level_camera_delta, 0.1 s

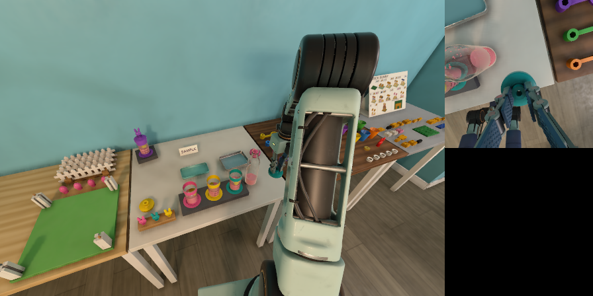R 242 586 528, 1 100 1, 95 -1 31, 22. Base. Camera 739, 0 66 75, 100 0 0

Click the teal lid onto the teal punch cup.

R469481468500503500489 B500500500
